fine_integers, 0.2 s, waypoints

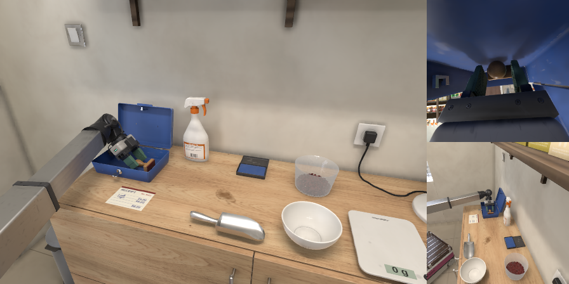R 748 -638 29, -45 -45 -77, 71 -71 0, 48. Camera -162 -505 551, 79 -41 -45, -46 -89 -1
74816,-63817,2923,25247,10448,-9124,4816

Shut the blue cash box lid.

74970,-63855,6876,25243,10331,-9127,5516
